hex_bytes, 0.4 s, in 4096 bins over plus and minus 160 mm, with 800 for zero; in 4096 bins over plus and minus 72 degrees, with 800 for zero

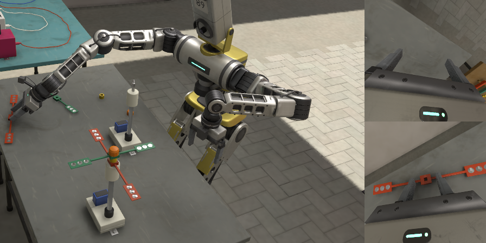R -518 1151 1477, -70 70 -16, -22 0 98, 52. L 226 995 1193, 0 100 0, 73 0 -68, 110. Base. Camera 1177, 9 59 80, 99 -15 0

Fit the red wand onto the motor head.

7B8805846800800800CEE800800800800800800000800800800
